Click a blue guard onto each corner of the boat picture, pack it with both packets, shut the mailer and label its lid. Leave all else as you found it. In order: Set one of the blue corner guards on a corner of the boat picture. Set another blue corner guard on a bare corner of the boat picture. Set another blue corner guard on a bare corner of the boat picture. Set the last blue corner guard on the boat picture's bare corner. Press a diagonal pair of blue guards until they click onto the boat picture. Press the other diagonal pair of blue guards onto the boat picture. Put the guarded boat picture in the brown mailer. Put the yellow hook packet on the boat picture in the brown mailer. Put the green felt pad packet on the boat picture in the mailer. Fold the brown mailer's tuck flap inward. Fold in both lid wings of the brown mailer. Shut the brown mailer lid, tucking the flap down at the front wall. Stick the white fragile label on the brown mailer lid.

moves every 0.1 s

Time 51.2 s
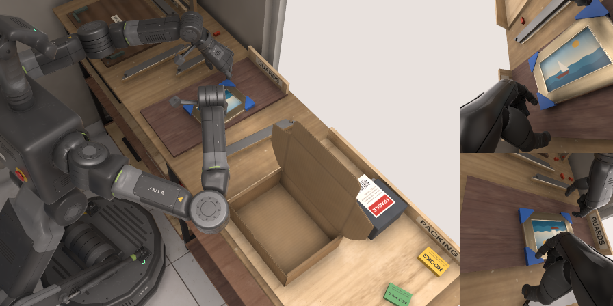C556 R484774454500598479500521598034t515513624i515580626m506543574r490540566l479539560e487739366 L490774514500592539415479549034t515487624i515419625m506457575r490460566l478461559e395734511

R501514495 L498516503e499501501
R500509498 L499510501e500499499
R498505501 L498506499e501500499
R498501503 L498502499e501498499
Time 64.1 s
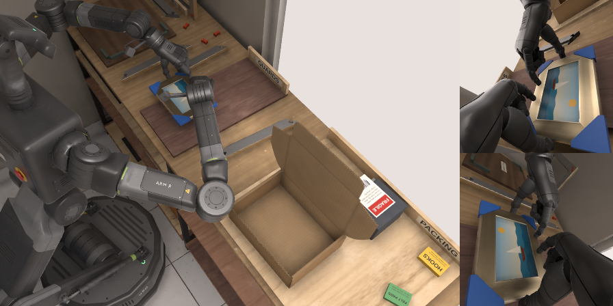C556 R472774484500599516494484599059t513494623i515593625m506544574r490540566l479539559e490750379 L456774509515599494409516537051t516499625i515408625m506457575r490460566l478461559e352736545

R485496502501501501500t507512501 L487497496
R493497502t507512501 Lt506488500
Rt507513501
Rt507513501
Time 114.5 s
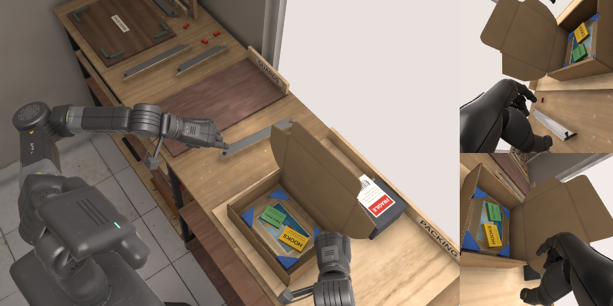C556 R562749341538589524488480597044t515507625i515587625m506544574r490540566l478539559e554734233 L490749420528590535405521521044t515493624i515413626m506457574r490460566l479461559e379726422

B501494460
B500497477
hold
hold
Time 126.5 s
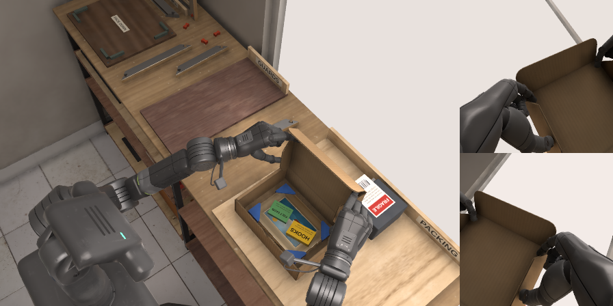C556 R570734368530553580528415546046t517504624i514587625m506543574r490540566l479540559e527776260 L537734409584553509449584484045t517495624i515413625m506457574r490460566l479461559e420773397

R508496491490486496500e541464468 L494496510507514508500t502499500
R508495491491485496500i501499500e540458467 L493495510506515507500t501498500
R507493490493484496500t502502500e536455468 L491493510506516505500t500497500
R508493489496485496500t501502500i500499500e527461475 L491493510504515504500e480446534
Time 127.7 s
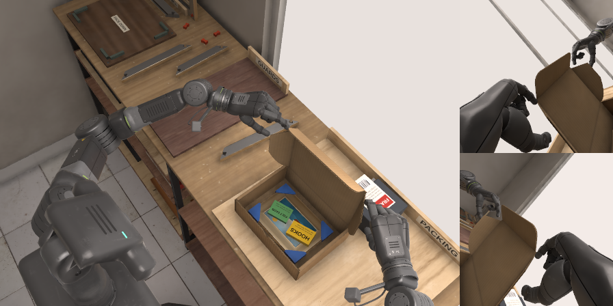C556 R579727358498568574493426567035t515512624i515579626m506543574r490540566l479540559e552746245 L529727420571568480436573523036t515488624i515418625m506457574r490460566l479461559e410740424

R507493499490511506500 L500492508496489511500t500496500i500505500
R507494500490513507500t500504500 L501493507496487511500t500497500i500505500
R507495500491513507500i501496500m500500499r500500499 L502494507496487511500t501475495i502525494m500500498r500500498l500500499
R507494500491513506500t501500500i500499500m499500500r499500500 L502494507496487510500t500499500i499500500m500500501r500500501l500500501
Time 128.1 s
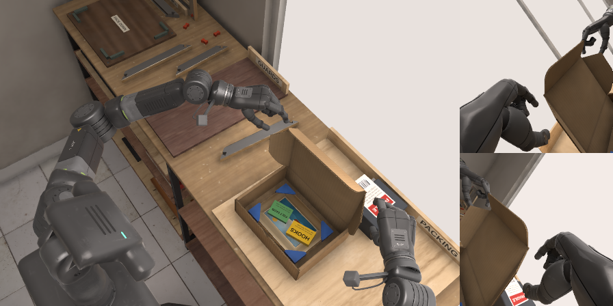C556 R582725357502577563511437577030t515516624i515577626m506544574r490540566l479540559e555738244 L530725424562577487423563508023t515480624i516428625m506457574r490460565l479461559e409731427

R505495500494509504500t500501500 L501496504497491507500i500494501m500500501r500500501
R502497500497504502500 L500498501l500500501
Ri500501500
Rm501500500 Li500499500
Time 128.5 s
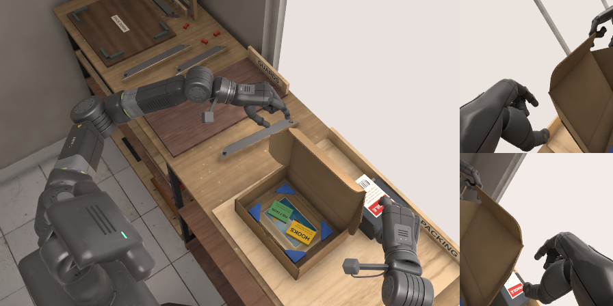C556 R584724357504581558520442579029t515516624i515577626m506543574r490540566l479540559e557735244 L530724425558581490419558500029t515484624i515423626m506457574r490460566l478461560e410728428

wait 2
L499498499500499500500
R498498499
L499498499
hold
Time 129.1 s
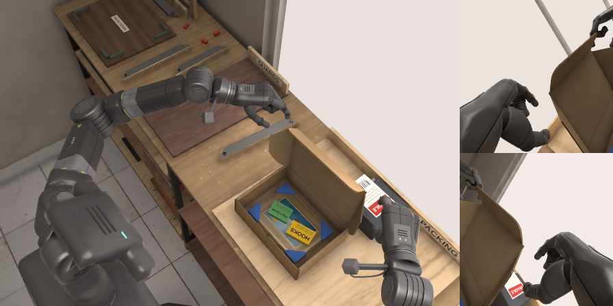C556 R584724357504581558520442579029t515516624i515577626m507543574r490540566l479540559e557735244 L530724425558581490419558499029t515484624i515423626m506457574r490460566l478461560e410728428

hold
R497512507500502501500 L508511494499499501500
R495523515499503503500 L516522490498498502500
R491520516497506507500 L516520486495494505500
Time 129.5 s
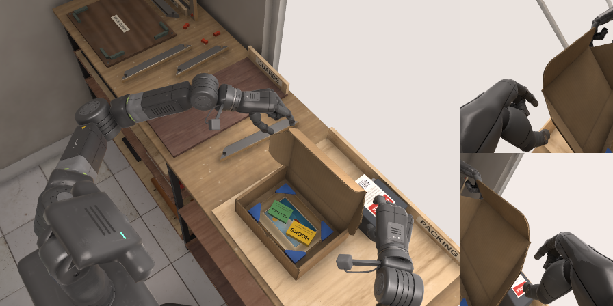C556 R583730361503582557524444579029t515516624i515577626m507543574r490540566l479540559e556737246 L534730423556582490417556496029t515484624i515423626m506457574r490460566l478461560e413730428

R489506511496510509500 L510507486492491507500e513496501
R486498508495512511500 L505498485490489507500e513494501
R487497507495511512500 L504496486490489507500
R489497508495509512500 L505497487489490507500
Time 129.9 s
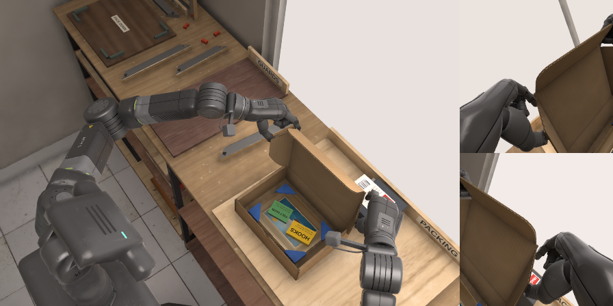C556 R578731365498586551544455577029t514516624i515577626m507543574r490540566l479540559e557737251 L537731417549586486414546476030t514484624i515423626m506457574r490460566l478461560e418729428

R490498509496508512500 L507498488489492506500
R490498509500509511500t502500500 L506498488489492503500
R490498507504509509500 L504498488491491499500
R489500501506507503500 L499500489495493496500t503499501
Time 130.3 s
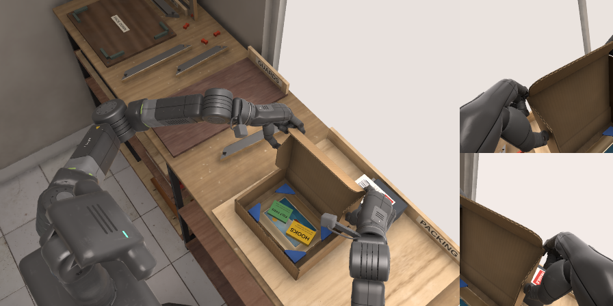C556 R574731368492585553559461571030t513515624i515577626m507543574r490540566l479540559e557738257 L539731413549585480417539460030t513485624i515423626m506457574r490460566l478461560e423730427

R489502496506503498500t504501501 L494502490501496494500t504498501
R487504492507501493500 L489504489505499491500
R485505489508500490500 L486505487507500490500t504498500
R484507488508500489500t504502500 L485506487508500489500t504499500
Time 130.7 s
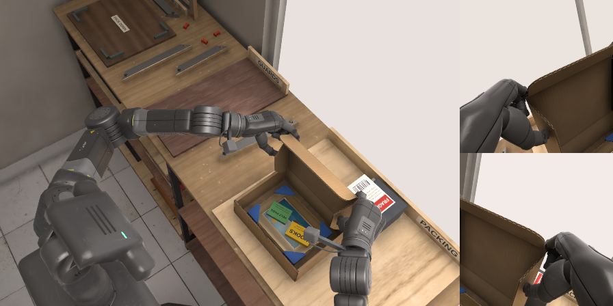C556 R569732365502579561555448565030t514516625i515577626m507543574r490540566l479540559e554743251 L535732409559579486423551462028t514483625i515423626m506457574r490460566l478461560e418735426

R484507488508500489500 L485507487509500489500
R485508489509500489500 L485508488509500489500t504500500
R485509489509500489500 L486509488509500489500
R484512488510500488500 L485512487510501487500
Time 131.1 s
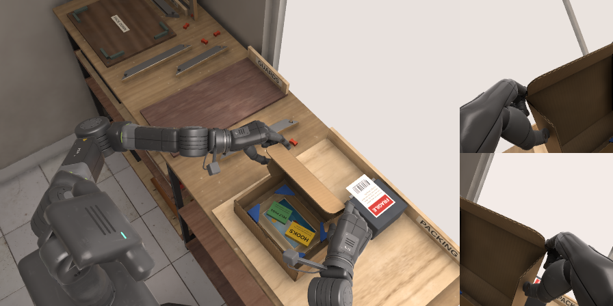C556 R564735361513570570546433558029t516517625i515578626m507543574r490540566l479540559e548751243 L530735405571570496433567469028t515482624i515423626m506457575r490460566l478461560e409742423

R483514488511500486500t502500500 L484514486511501486500t503501500
R483516488511499485500 L483516486511500486500t503502500
R484517488511499485500t502499500i500498500 L484517486511500486500t502502500
R485519489511500485500 L486518487512500485500
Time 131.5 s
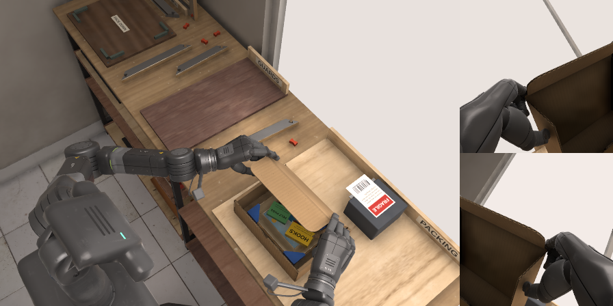C556 R558740356525554580531417546029t516517625i515578626m507543574r490540566l479540559e536763234 L524740400584554505447583481029t516483624i515423626m506457575r490460566l478461560e399756413

R486520490511501486500t501499499 L487519488512500485500
R487522491511500486500 L488521489512500485500
R489523492511500485500 L489522490512500486500
R490524493511500485500t501499500 L490524492512500486500
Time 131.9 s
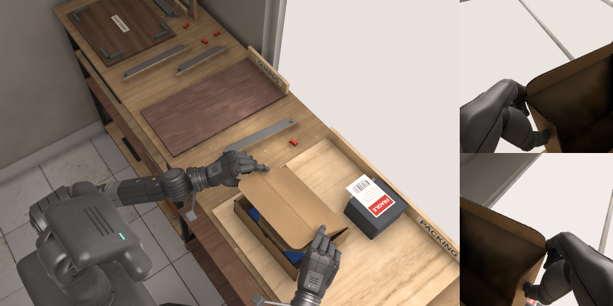C556 R553747352534535587513406532029t516516623i515577626m507543574r490540566l479540559e515776232 L519747396593534513466594496029t516484624i515423626m506457575r490460566l478461560e393775391

R492523494511500486500i499499499 L492524493511500487500t502500500
R495517496507500491500t501499501 L495518496507500492500t501500500
hold
L501503501501500499500
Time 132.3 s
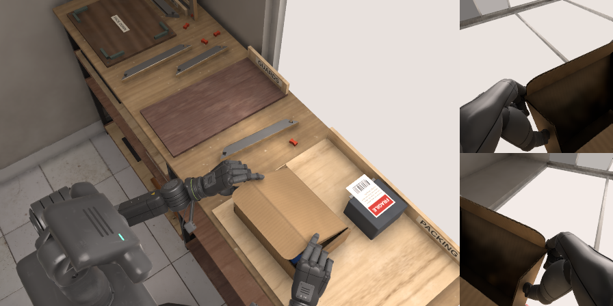C556 R551752351537524590503403524030t515516624i514576625m507543574r490540566l479540559e501783234 L517752394596524515475597504029t515484624i515423626m506457575r490460566l478461560e393784371

L502501501
Ri501500501
Rt501501501
R501499501497500502500t501496501i501505501 L500500501503500502500t501503501i499498500
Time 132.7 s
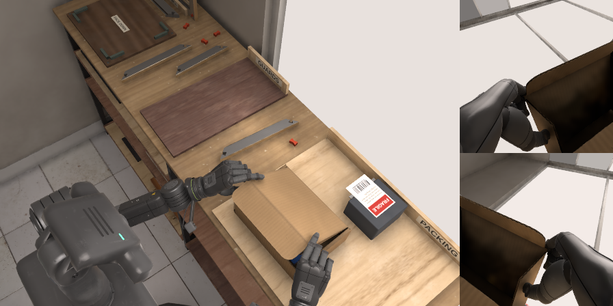C556 R551752351537524590503403525030t515516625i515577625m507543574r490540566l479540559e501783234 L517752394596524515475597504030t515484624i515422626m506457575r490460566l478461560e393784371

R500496499490499505500t501495500i501505500 L499500502508501505500i499497500
R499493498485498507500 L499499503512502507500t501504501
R498493497483497508500i500501500 L499498503513503507500t501502500i500499500
R498493496483498508500t502499500e556454477 L498498503514503507500
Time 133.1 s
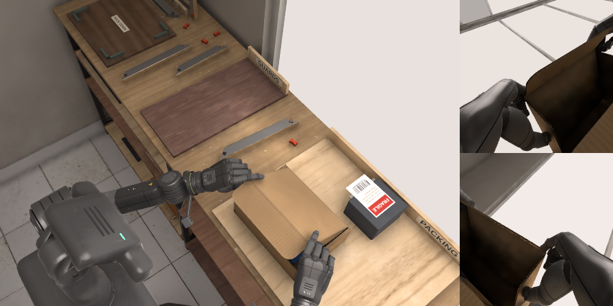C556 R550751350531545583511411544038t514510624i516582626m507543574r490540566l479540559e517773226 L516752395594530517467592521035t515488625i514419626m506457575r490460566l478461560e389778383

R498493496483498508500e555449482 L498498503514503508500t501499500i501501500
R498492496483498509500t503496500i500504500e550448489 L498498502511502506500t500492499i501508499m500500498r500500499l501500499
R498493497483498510500e543450495 L498499502506501503500t500485498i502515498m500500497r500500497l501500497
R498493497484499510500i500503500 L499500500t499500500i500499500m500500501r499500500l501500500
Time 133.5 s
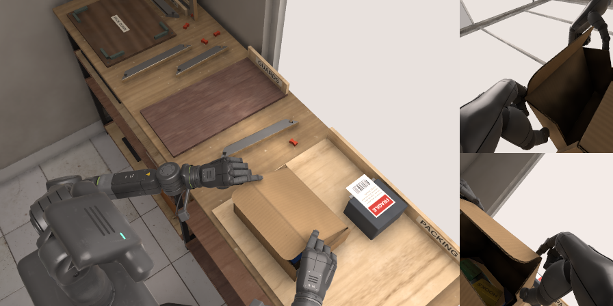C556 R549749348522567571520426564043t517507625i515585626m507543574r490540566l479540559e537752221 L516752396592534519461586533022t516478624i515426625m506457572r490460565l479461558e386770395

R499492497484499511500t499500500 Lm500500501r500500501l500500501
R498492498484499512500t498502500 Li500493501m500500502
R498492499485500512500 Li500496500
R498492500485500512500t499498500i500503500
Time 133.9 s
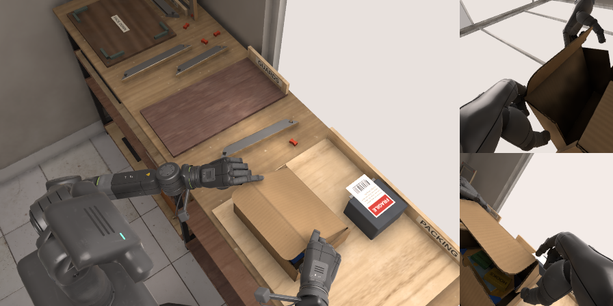C556 R548747346510584554531446578042t515508624i515585626m507543574r490540566l479540559e548738224 L515752396592534519461586533033t515486625i515419625m506457574r490460566l479461560e386770395

R498492500485500512500
R498491500485500513500
R499491501486501513500t500499500 Li500502500
R499491501486501513500
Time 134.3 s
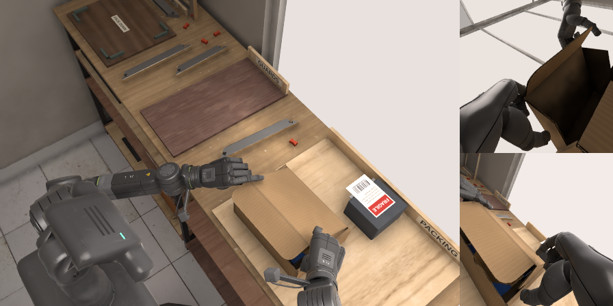C556 R547744345494593536539469587046t515505625i515588626m507543574r490540566l479540559e554732232 L515752396592534519461586533033t515486625i515419625m506457574r490460566l479461560e386770395

R499492501486502513500
R498491501486502513500 Li500502500
R498491502486503513500
R498491502486503513500
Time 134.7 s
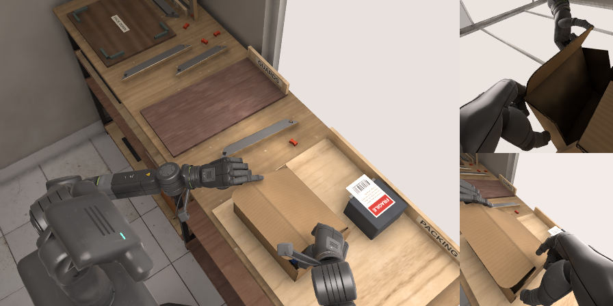C556 R546741345477596517545495589046t515505625i515588626m507543574r490540566l479540559e558728242 L516752396592534519461586533033t515486625i515420625m506457574r490460566l479461560e386770395

R499491503486504512500
R497492505487506512500 Li500502500
R494493508489508511500
R490495512492511510500 Li501502501
